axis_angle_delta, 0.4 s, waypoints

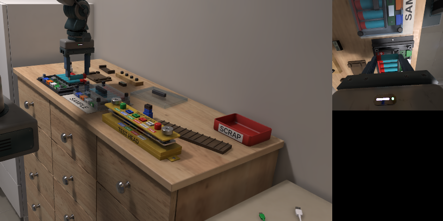R 478 225 960, 0 0 -100, -100 7 0, 63. Base. Camera -175 -922 1336, 65 67 -36, 74 -67 7

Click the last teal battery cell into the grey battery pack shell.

position: -0.1 0.2 -0.1; rotation: -0.42 -0.39 -0.82 0.1; gripper: 5.3
base: 0.0 0.0 0.0
